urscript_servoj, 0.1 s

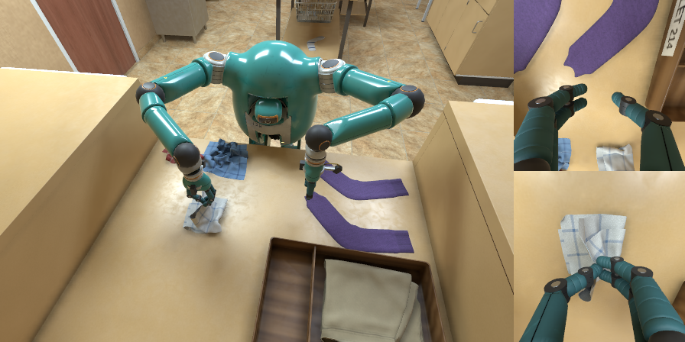R joints 105 51 -85 80 101 -84 -47, 555 -149 103, -1 1 -100, -13 99 1, 0, tips 0 -4 142, 12 4 144, -12 6 145. L joints 104 70 -79 106 -78 86 58, 470 206 140, 1 0 -100, 100 0 1, 35, tips 0 27 146, 12 -25 146, -12 -25 146. Torso joints 459. Base. Camera 1015 179 878, -62 -17 -77, -21 98 -5
servoj([1.8361, 0.8866, -1.4752, 1.3894, 1.7700, -1.4601, -0.8204]) # right
rq_move(255) # right
set_thumb([0.000, -0.004, 0.142]) # right
set_index([0.012, 0.004, 0.144]) # right
set_middle([-0.012, 0.006, 0.145]) # right
servoj([1.8220, 1.2132, -1.3870, 1.8461, -1.3681, 1.5019, 1.0206]) # left
rq_move(184) # left
set_thumb([0.000, 0.027, 0.146]) # left
set_index([0.012, -0.025, 0.146]) # left
set_middle([-0.012, -0.025, 0.146]) # left
set_torso([0.459])
set_base([0.000, 0.000, 0.0000])

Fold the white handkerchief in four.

servoj([1.8992, 0.8589, -1.4836, 1.3828, 1.8060, -1.4840, -0.7866]) # right
set_thumb([0.000, 0.011, 0.134]) # right
set_index([0.012, -0.007, 0.138]) # right
set_middle([-0.012, -0.008, 0.139]) # right
servoj([1.8216, 1.2897, -1.3740, 1.9027, -1.3554, 1.5108, 1.0037]) # left
set_thumb([0.000, 0.027, 0.145]) # left
set_index([0.012, -0.026, 0.146]) # left
set_middle([-0.012, -0.026, 0.146]) # left
set_torso([0.457])
set_base([0.000, 0.000, -0.0001])
